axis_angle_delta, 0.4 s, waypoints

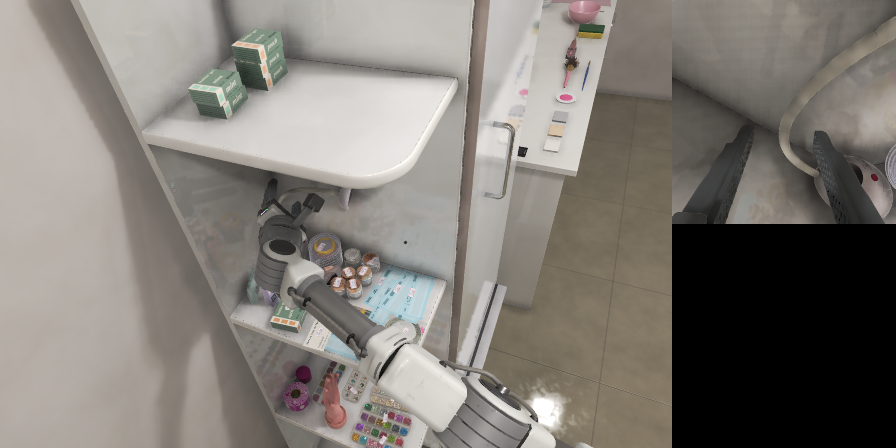R 691 -205 177, 49 -82 -28, -59 -8 -81, 54. Camera 226 356 792, 39 -60 -70, -89 -43 -12

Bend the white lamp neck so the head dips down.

position: 0.2 -0.1 -0.1; rotation: -0.40 -0.32 0.86 0.2
